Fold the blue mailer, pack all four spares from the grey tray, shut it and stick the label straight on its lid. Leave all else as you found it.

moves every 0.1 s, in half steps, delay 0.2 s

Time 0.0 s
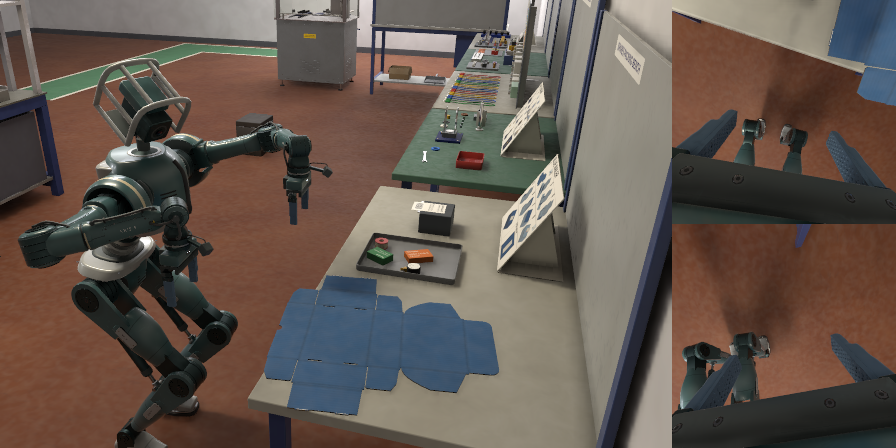C525 R412699572500600500477500403110e340659553 L479689666500600501478501402110e452648735

hold
R500496500 L500496500
R500488500e500488500 L500488500e500488500
R500476500e500476500 L500476500e500474500
R500464500e500464500 L500464500e500464500
R500456500e500456500 L500454500e500458500
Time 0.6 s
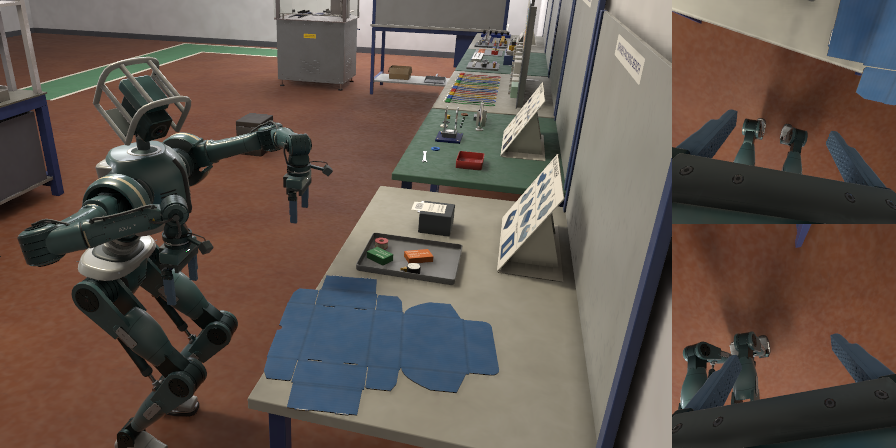C525 R412696571500600500477500403110e340656553 L479686666500600501478501402110e452645734

R500446500e499448502 L500446500e498452499
R500450500e499452502 L500452500e498454499
R500460500e500458500 L500460500e500460500
R500460500e500458500 L500460500e500460500
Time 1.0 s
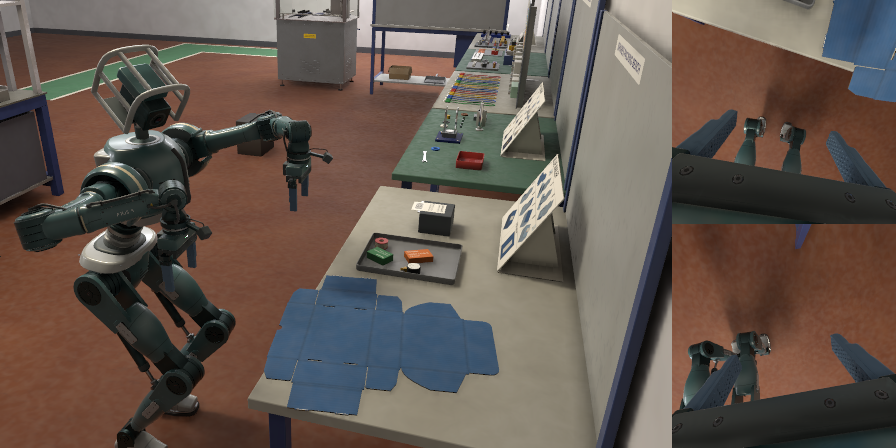C525 R412686572500600500477500403110e340646553 L479676666500600501478501402110e452636734

R500460500e500460500 L500460500e500460500
R500458500e500458500 L500458500e500460500
R500462500e500462500 L500462500e500462500
R500464500e500464500 L500466500e500464500
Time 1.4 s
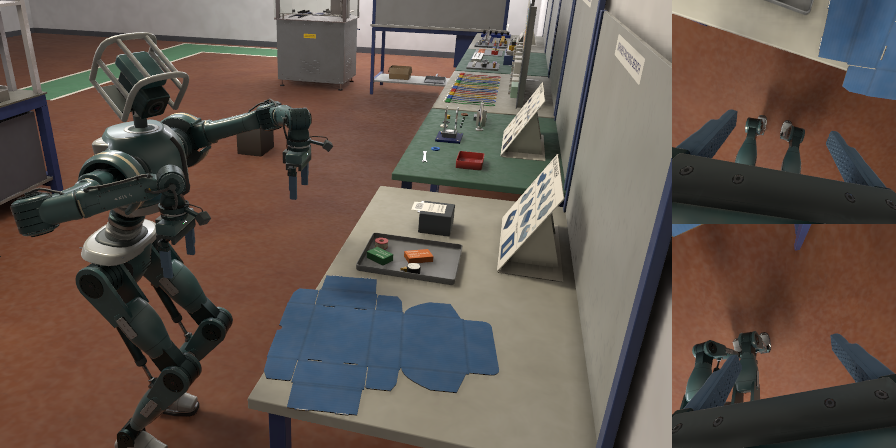C525 R412677572500600500477500403110e340637553 L479667666500600501478501402110e452627734

R500466500e500466500 L500466500e500464500
R500466500e500466500 L500466500e500464500
R500464500e500464500 L500464500e500464500
R500462500e500462500 L500462500e500462500
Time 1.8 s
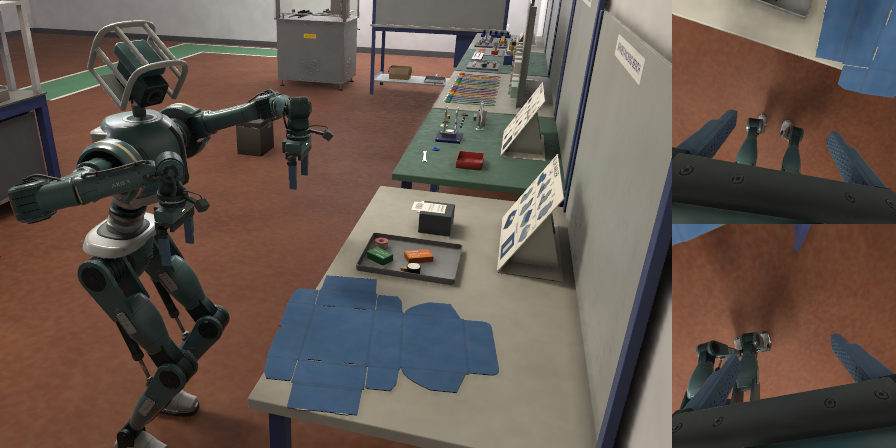C525 R412670572500600500477500403110e340629553 L479659666500600501478501402110e452619734

R500464500e500464500 L500464500e500462500
R500466500e500466500 L500466500e500466500
R500466500e500466500 L500466500e500468500
R500466500e500466500 L500466500e500466500
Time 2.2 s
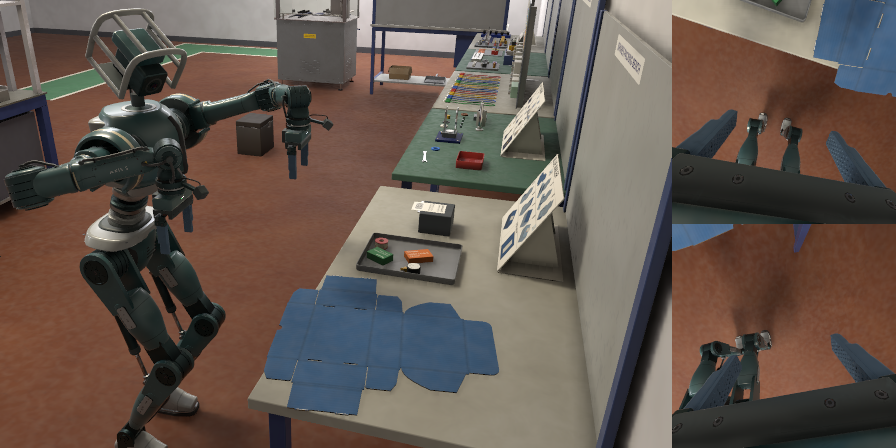C525 R412662572500600500477500403110e340621553 L479652666500600501478501403110e452611734

R500472500e501470498 L500470500e502468501
R500480500e501480498 L500480500e503472502
L500492500
hold
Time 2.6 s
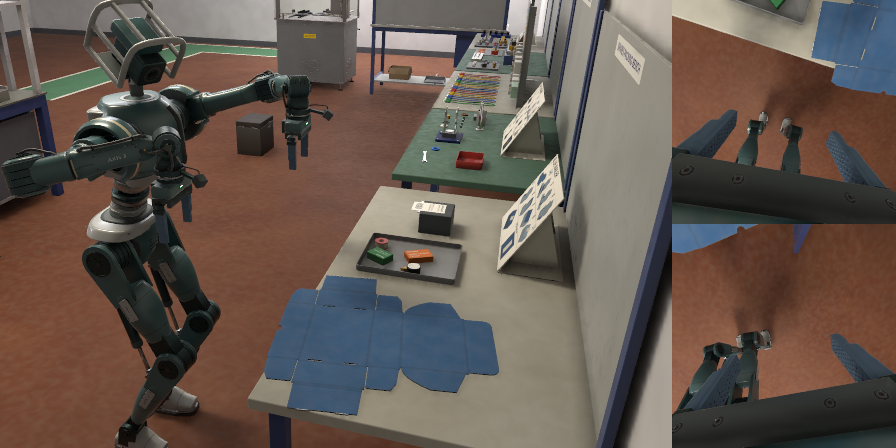C525 R412656571500600500477500403110e340615553 L479645666500600501478501403110e452605735

hold
hold
hold
hold
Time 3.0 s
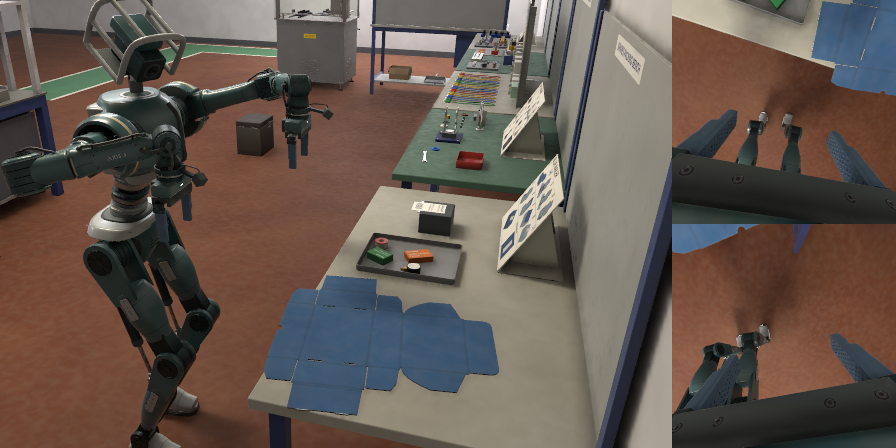C525 R412656572500600500477500403110e340615553 L479645666500600501478501402110e452604735

B501498500
B502496501
B504492501
B505489501
B507486502
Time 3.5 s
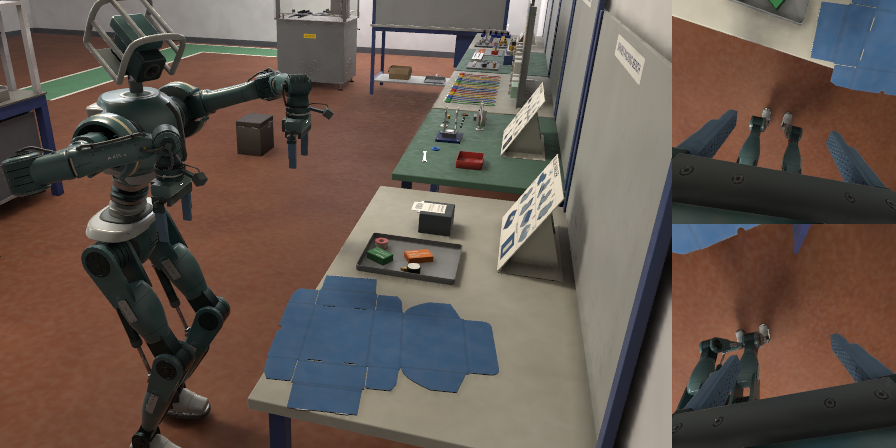C525 R412656570500600500477500403110e341615551 L479645665500600501478501402110e453604733

B508483503
B509480503
B510477503
B512475503
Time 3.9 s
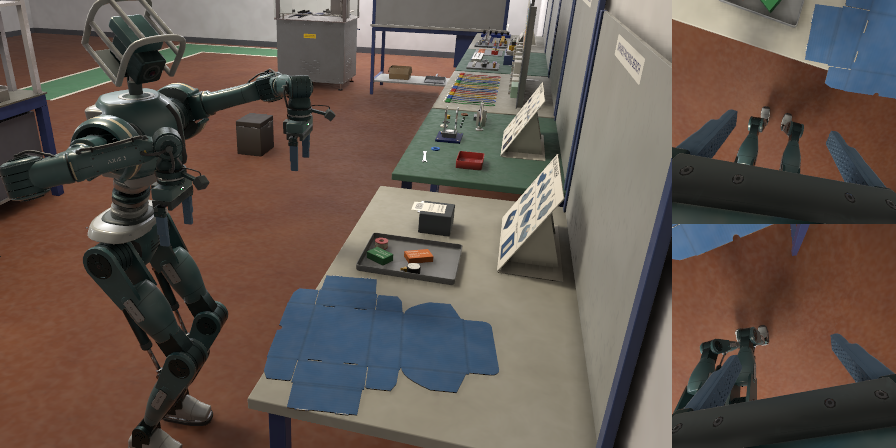C525 R415655564500600500478500402110e344615543 L481645659500600501479501402110e454604726

B513473504
B514471504
B515468504
B516466504
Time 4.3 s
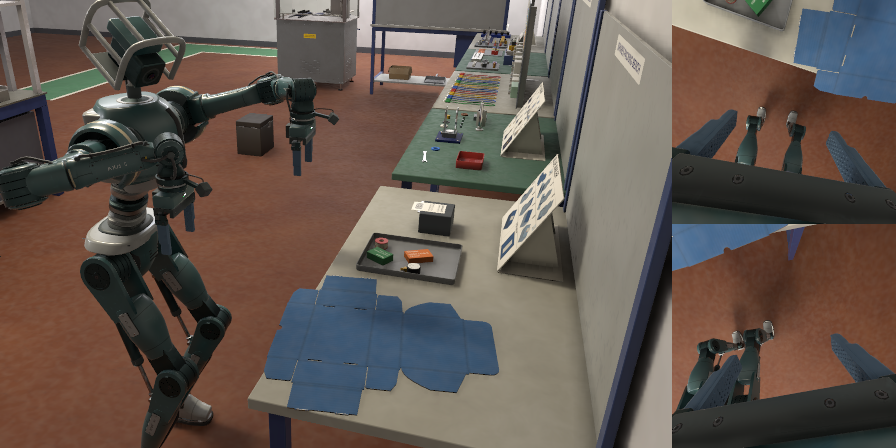C525 R419656553500600500479500402110e348615531 L484645649500600501480501402110e456604715

B517465505
B518464506
B519462506
B519461505
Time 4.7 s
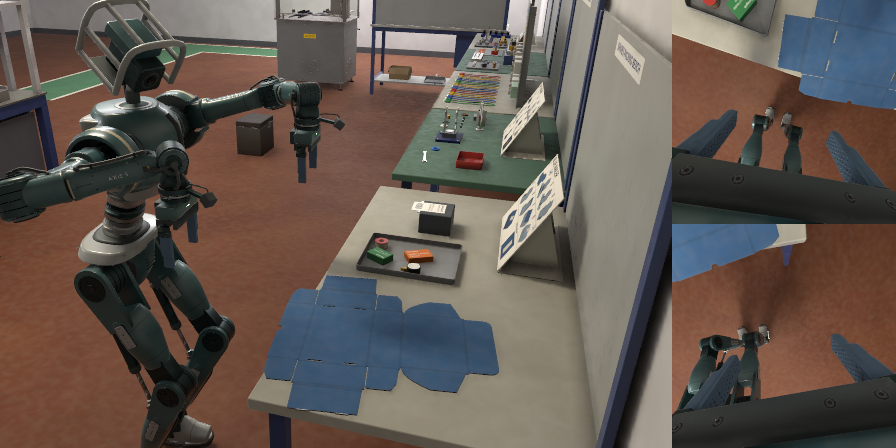C525 R424656538500600500480500402110e354615515 L488645634500600501481501402110e460604700

B519461505
B519460505
B519459506
B519460506
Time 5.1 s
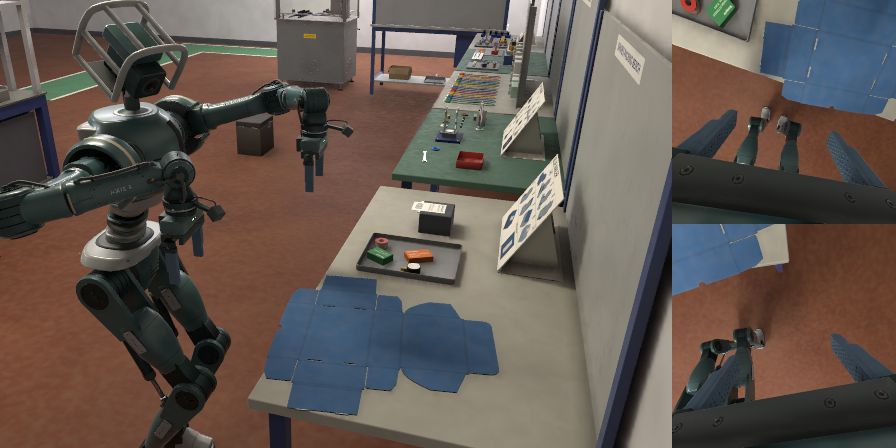C525 R431656521500600500482500402110e361615496 L493645619500600501482501402110e464604684

B519461506
B518462505
B518462505
B518462505
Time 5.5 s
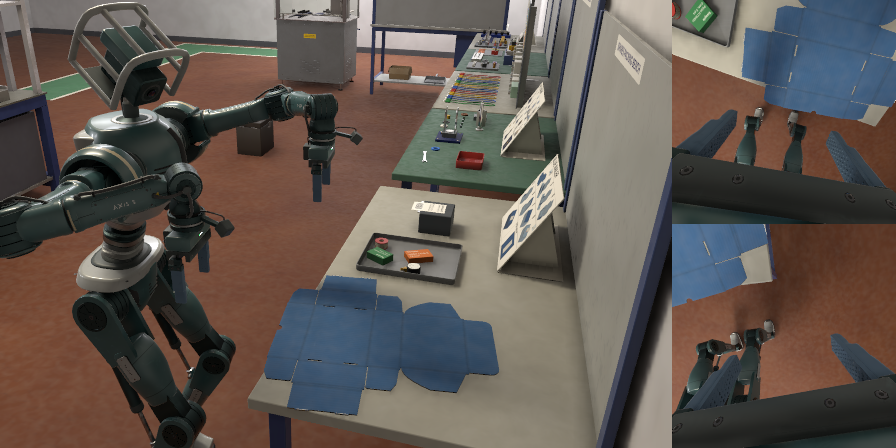C525 R438656504500600500484500401110e369615479 L499645603500600501484501401110e468604667

B517464505
B516467505
B515468504
B514470504
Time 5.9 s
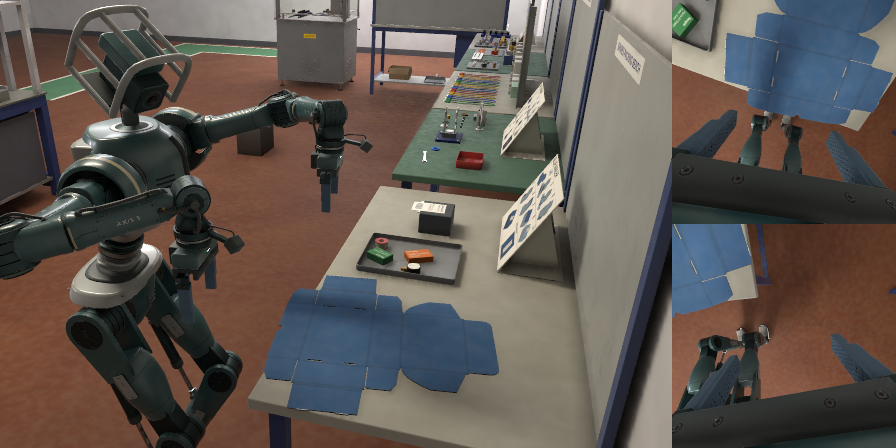C525 R445656488500600500485500401110e376615462 L504645587500600501486501401110e472604652

B513472504
B513474504
B511477503
B509481503
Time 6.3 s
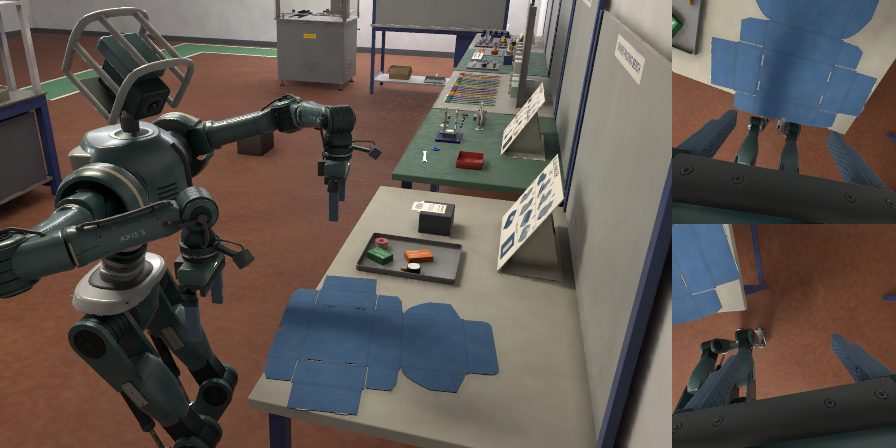C525 R450656475500600500486500401110e382615449 L508645576500600501487501401110e476604640

B508483502
B507486502
B506489501
B504492501
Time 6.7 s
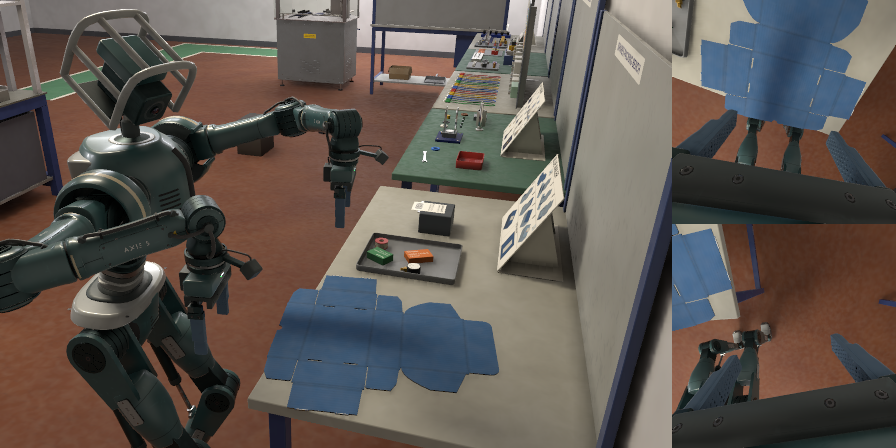C525 R454656467500600500487500401110e385615441 L511645568500600501488501401110e478604633

B502495501
hold
hold
hold
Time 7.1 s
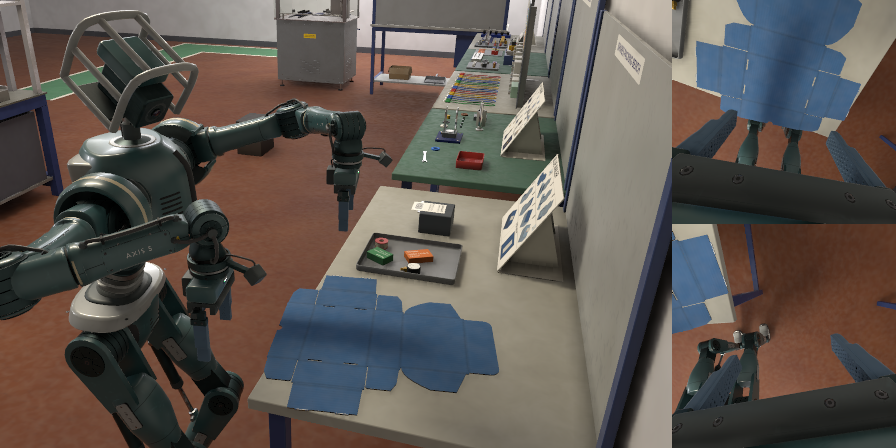C525 R455656464500600500488500401110e386615439 L512645565500600501488501401110e479604631

hold
hold
hold
L499500497499500502500
L496502492494498501500
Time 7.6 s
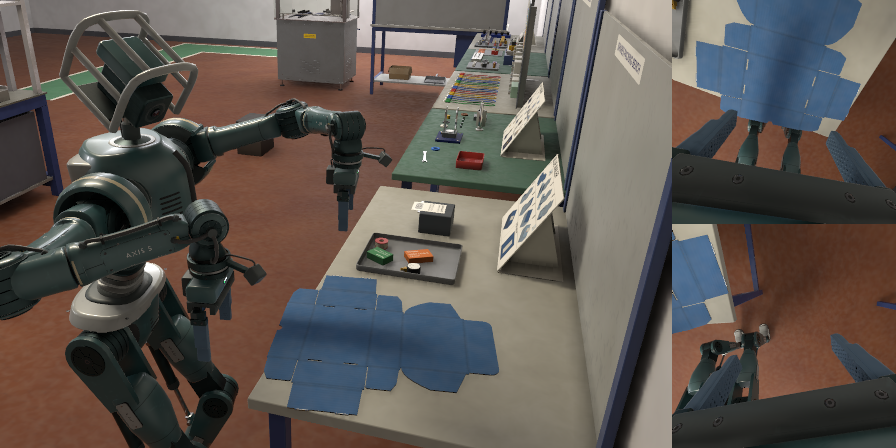C525 R455656465500600500488500401110e386615439 L512645566500600501488501401110e479604631

L490506483489496505500
L485508475485496507500e501504506
L480510465479494510500e501500506
L475508456474490514500e502504508
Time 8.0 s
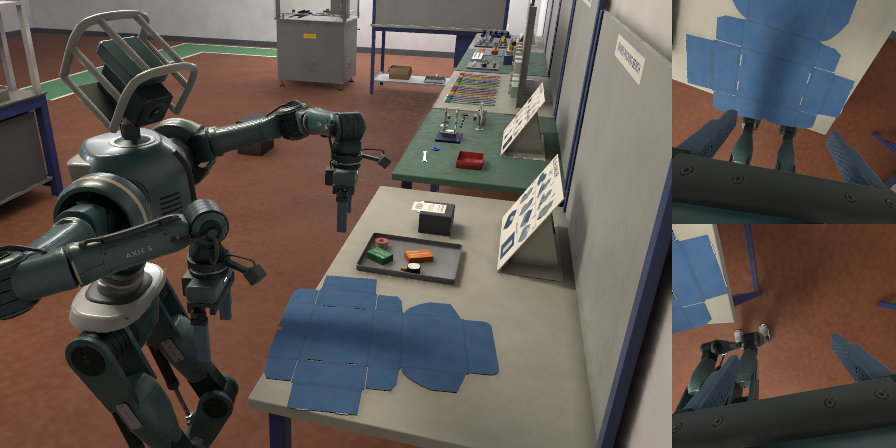C525 R455656465500600500488500401110e386615439 L510646562497600494490494401110e479605632

L469504450471488517500e502512511
L464502443466484521500e504514512
L457496439463482526500e502516518
L454486437459478532500e504516519
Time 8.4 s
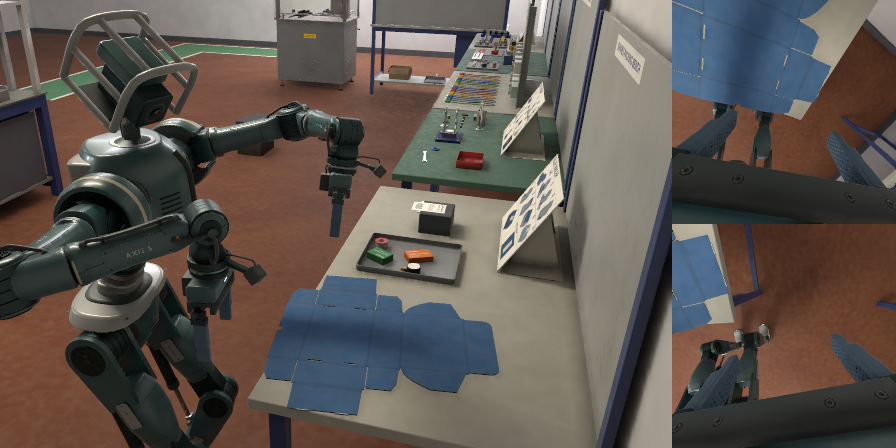C525 R455656465500600500488500401110e386615439 L504648551487595472501472404110e479607634

L453476434457474538500e502518521
L454466432457468545500e502520521
L459456436458464551500e501522523
L464444439458460558500e501522523
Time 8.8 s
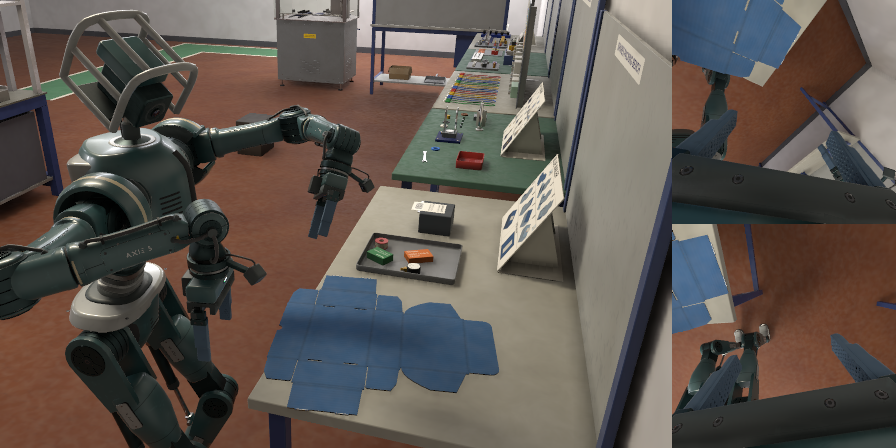C525 R455656465500600500488500401110e386615439 L494643537472576442530449419110e480611638

L476436447458458565500e501524523
L490432454460456572500e499524526
L507432466463452579500e499526526
L523436477468452585500e498530528
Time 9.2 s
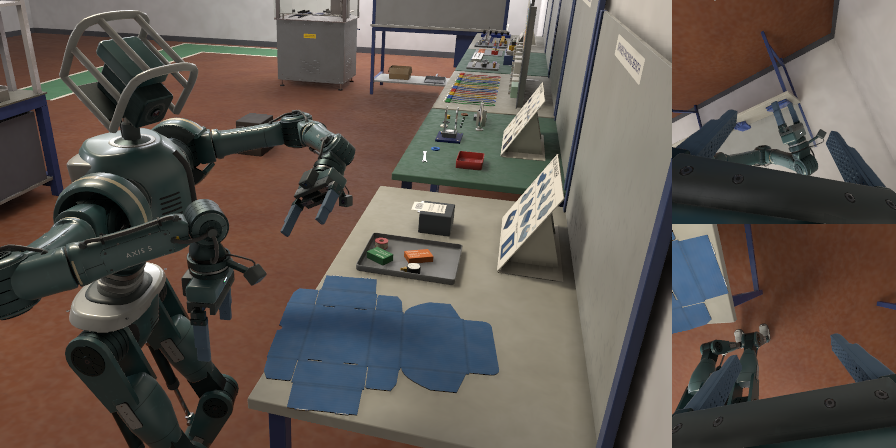C525 R455656465500600500488500401110e386615439 L489630525468539414575454451110e480615643

L543446491469450591500e496526531
L558462501474448594500
L569484513478448599500
L575506525481448598500
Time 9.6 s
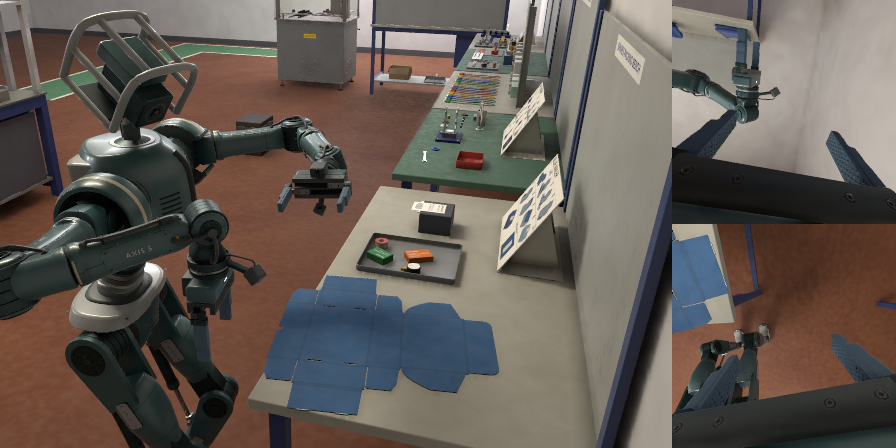C525 R455656465500600500488500401110e386615439 L497619523491504401599508491110e479620649

L578534534486446602500
L573560545490446602500e492524526
L562584555494446600500
L547606562501448598500
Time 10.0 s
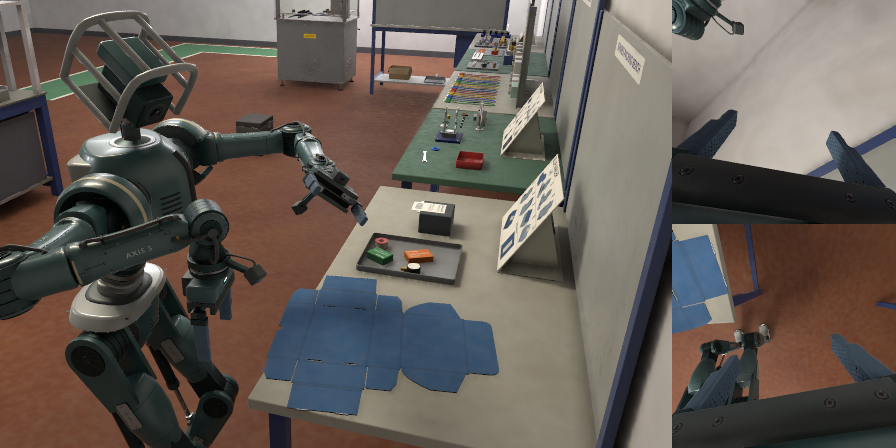C525 R455655465500600500488500401110e386615439 L512625530530501405564574521110e477626655

L527620567505448595500
L505630574508448591500e489524524
L482634580513450587500e487528525
L461630585519452581500
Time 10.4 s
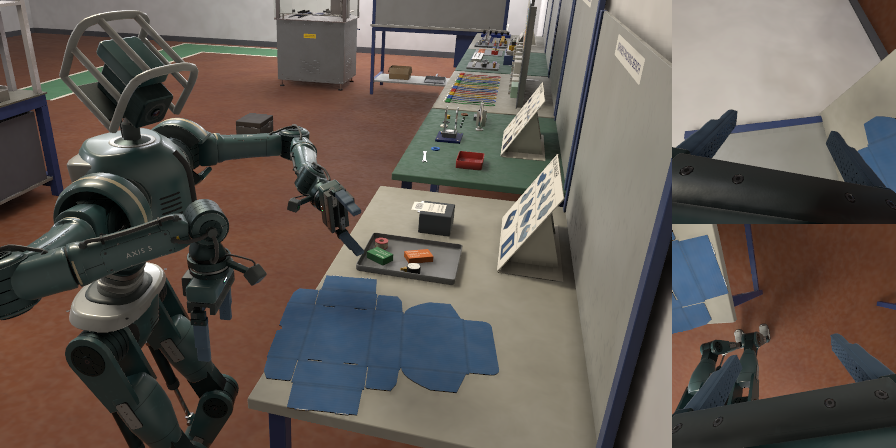C525 R455656465500600500488500401110e386615439 L518650544554534423490594534110e475631661

L444626588523454576500
L431610586526458569500
L420598588529462564500e490514515
L414582587529468556500e488516518
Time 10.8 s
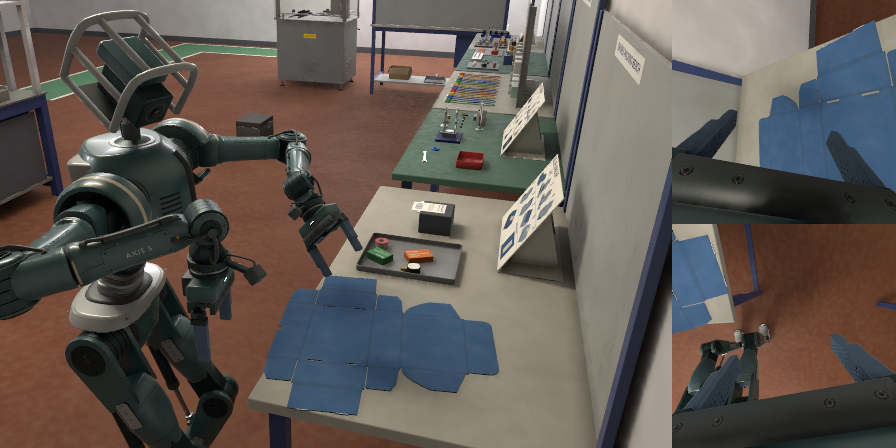C525 R455656465500600500488500401110e386615439 L507676563545573449431565532110e472634666

L415566582529472549500e489512516
L415552578532474546500e493506510
L423538571531478540500e494506508
L430528563526482533500e493508507
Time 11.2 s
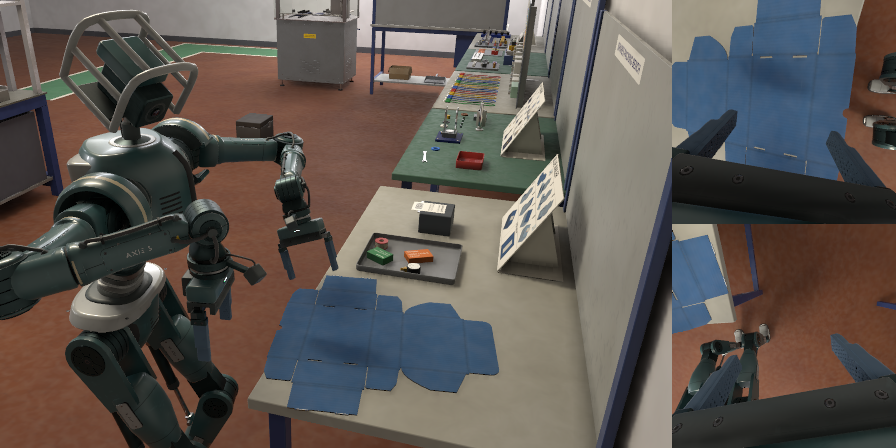C525 R455655465500600500488500401110e386615439 L488691581521594475407527523110e470637669

L437520556525486527500e494506508
L450512548521490522500e495504507
L461508536518492517500e498504503
L472504527512494511500
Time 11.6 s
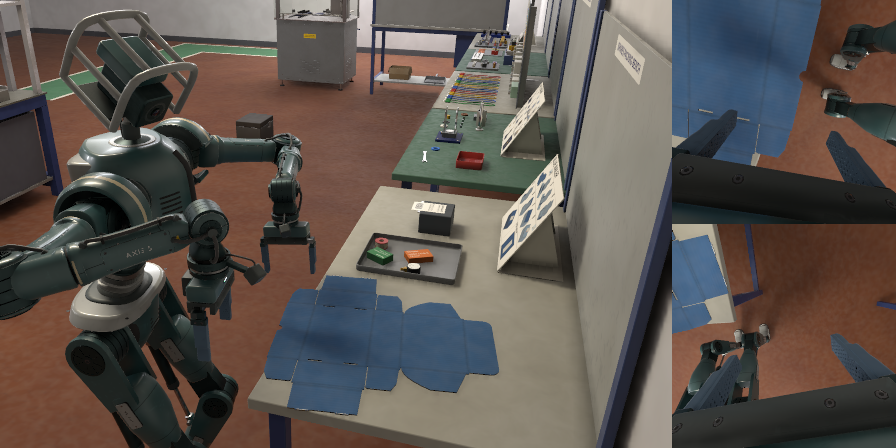C525 R455656465500600500488500401110e386615439 L474695593502600494401503515110e468638671

L481502516507498507500
L493500507
L499500502502500501500
hold
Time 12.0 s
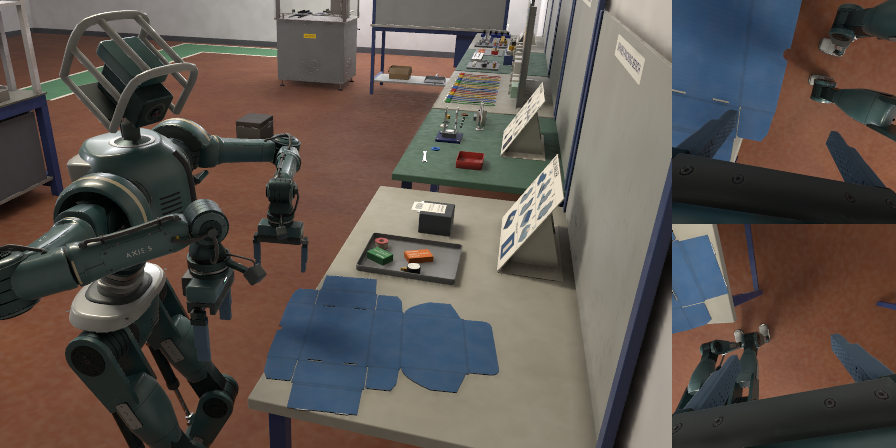C525 R455655465500600500488500401110e386615439 L470696597497600500401497512110e468638672

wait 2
R500502500
R504508498503504499500
R507516497507508497500
R509526497509512497500
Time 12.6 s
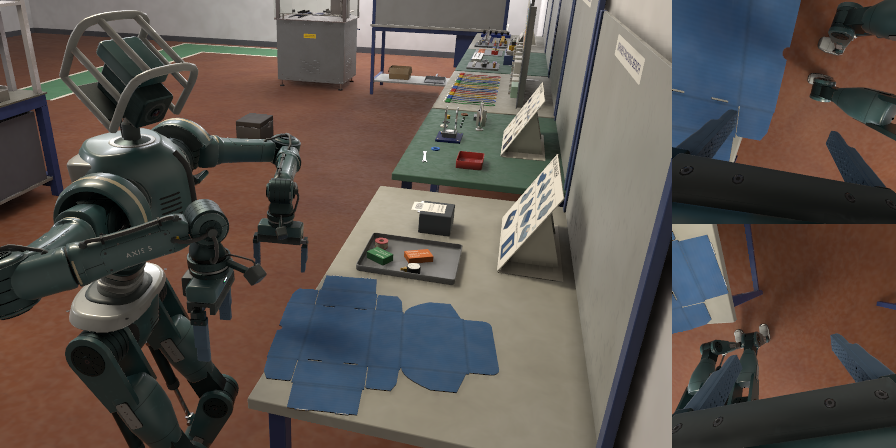C525 R455656465500600500487500401110e386616439 L470696597497600500401497512110e468638672

R513534499511516498500
R518544502516518499500e505546496
R526552508518520498500e514560500
R534560518518520498500e522574503
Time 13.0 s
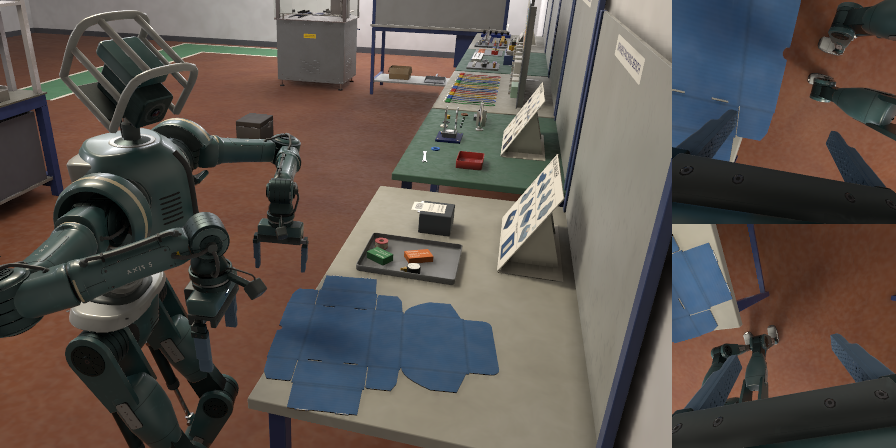C525 R458662464502600507477508403110e387625438 L470696597497600500401497512110e468638672

R542564531518518498500e532576507
R548568547519514501500e543580512
R556568563519512501500e557578520
R564566580518510502500e571574527
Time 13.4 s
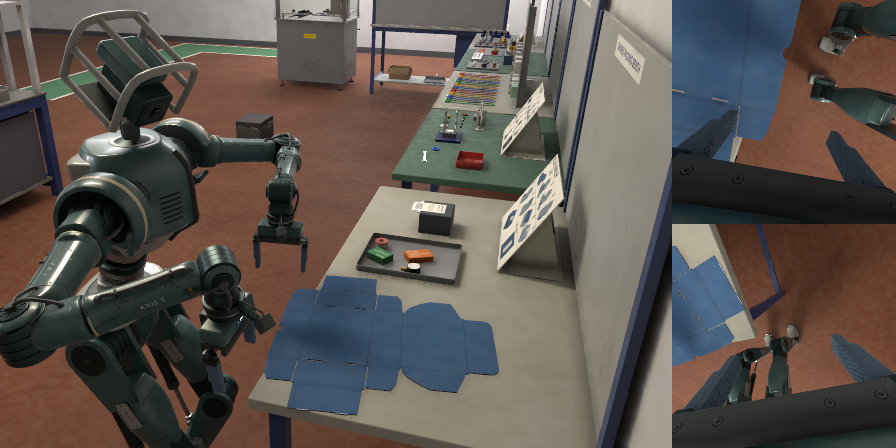C525 R465675469505598521465521409110e394642439 L470696597497600500401497512110e468638672

R569562598515506503500e583566535
R570554614511500502500e593556542
R569544625504496501500e600542549
R566534633500492500500e607528556
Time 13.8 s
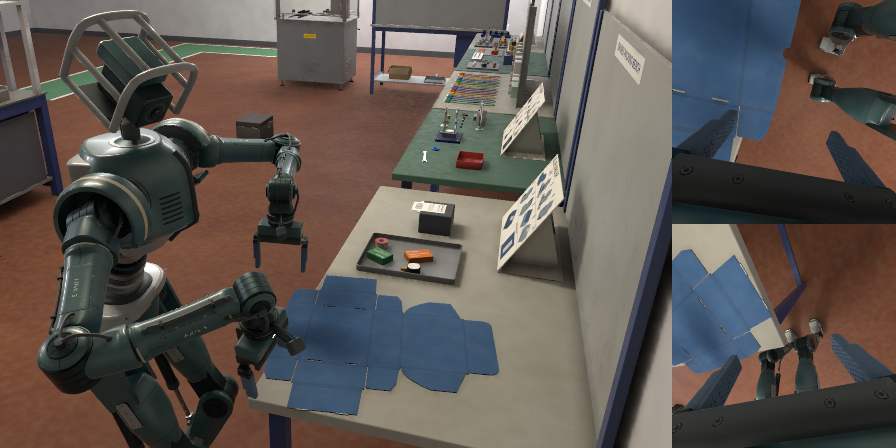C525 R479689488503595532459531414110e411656447 L470696597497600500401497512110e468638672

R561522634494490498500e607514564 L500500500
R554514634489488495500e605500567
R548508632487486491500e599486571
R539502619484486489500e589476571
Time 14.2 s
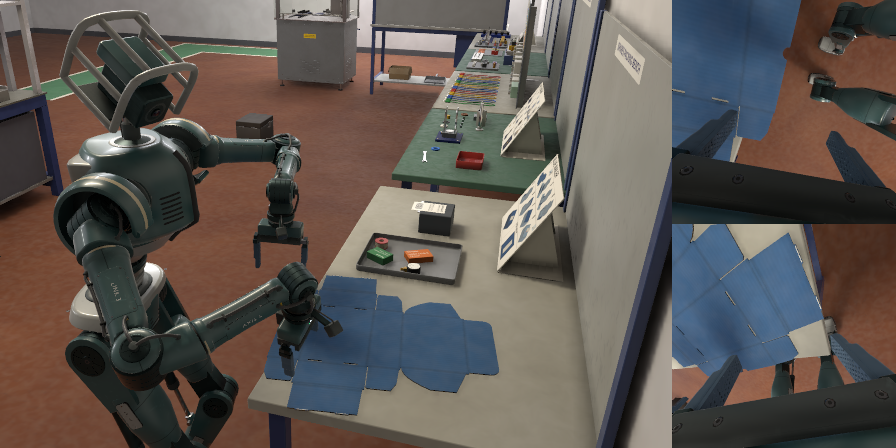C525 R493696516501595530465529411110e434660461 L470696597497600500401497512110e468638672

R535498609480486486500e584466572
R529496595478488483500e573460570
R527494581478488483500e560458565
R522492566478490483500e549458560
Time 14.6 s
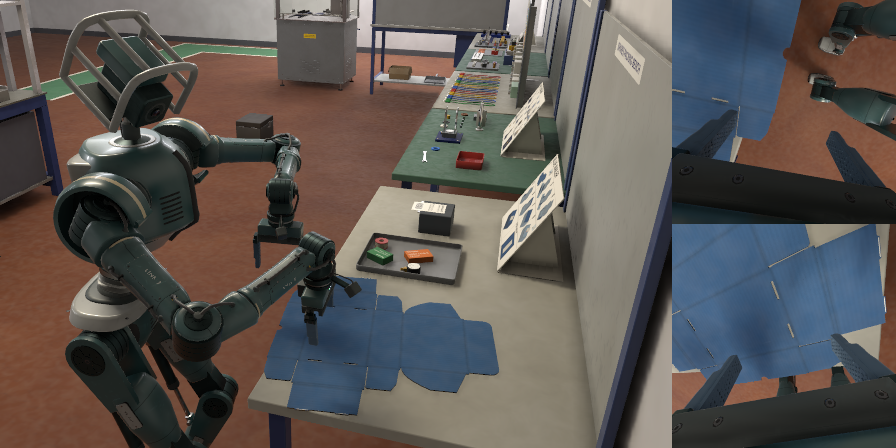C525 R501696541507598517476518405110e452653476 L470696597497600500401497512110e468639672

R519492554481492482500e539464553
R515492542484492484500e529466542
R512494532487494487500e522470535
R511494522491496489500e515476525
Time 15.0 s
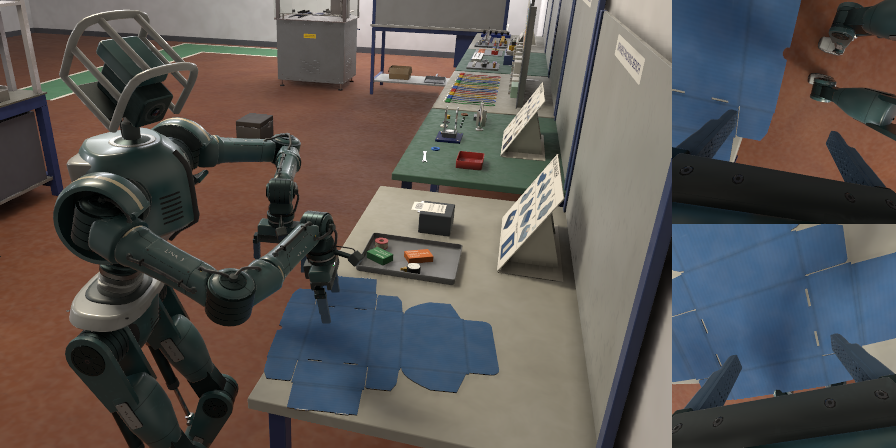C525 R506694555519598502485505401110e461645488 L470696597497600500401497512110e468639672

R508496513495496494500
hold
R499500502
hold
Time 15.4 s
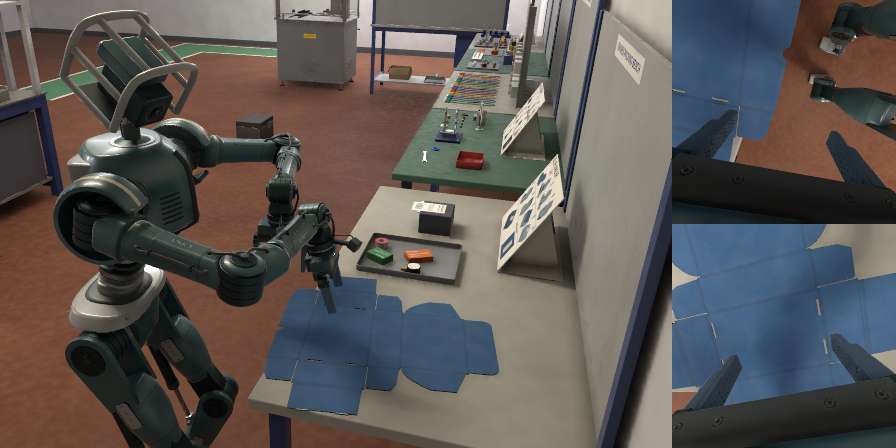C525 R508693559525597497488500401110e463641492 L470696597497600500401497512110e468638672

hold
R506522499 L498506499499500497500
R510548500 L498512496499500494491
R516576499 L496520492500500490500
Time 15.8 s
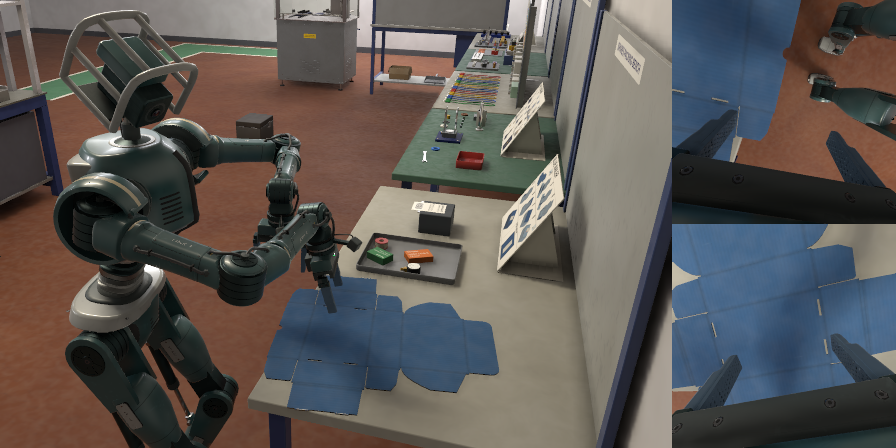C525 R508695559525597497488500401110e463642492 L470696597498600500401498512110e468639672

R520592499501502498500 L495526489499500484482
R523600499e494540520 L493530488497500483500
R520594499 L493530488497500483480
R513572499 L494530491498500482500
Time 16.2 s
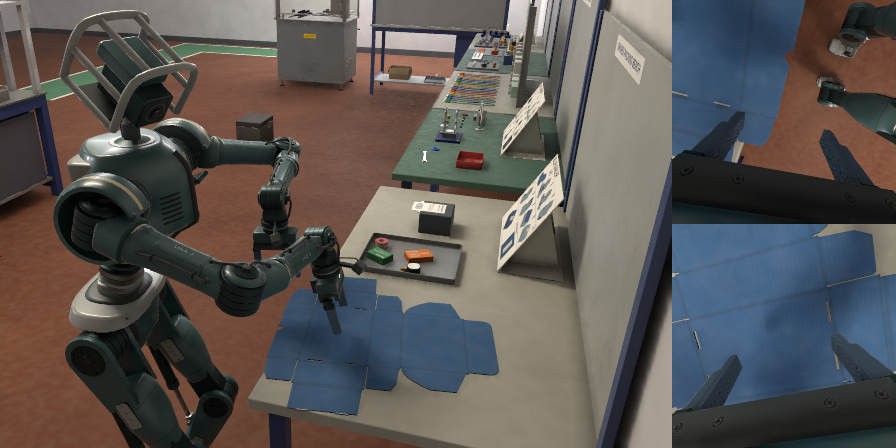C525 R512714559525597497487500401110e462651495 L469702595507600499401507512087e468642671

R506552499 L492530490498500482480
R503534499 L493530488498500482500
R500522500 L493530488499500484481
R498518492 L495530489499500484500
